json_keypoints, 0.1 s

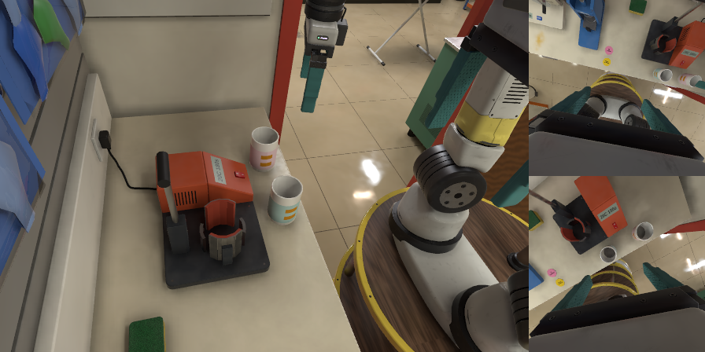R 401 -309 375, 0 -1 -100, -30 -95 1, 110. L 354 31 511, 0 0 -100, 0 -100 0, 110. Camera 654 228 739, -22 -64 -73, -97 24 9
{"right": {"points": [401.1, -308.2, 494.9, 420.1, -246.8, 374.6, 381.3, -370.9, 375.3]}, "left": {"points": [354.6, 30.8, 630.6, 354.3, -34.1, 510.6, 354.3, 95.9, 510.7]}}

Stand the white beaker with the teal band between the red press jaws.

{"right": {"points": [407.4, -296.6, 443.3, 436.2, -238.1, 323.4, 378.5, -354.5, 323.1]}, "left": {"points": [354.5, 30.7, 630.6, 354.3, -34.2, 510.6, 354.3, 95.8, 510.7]}}
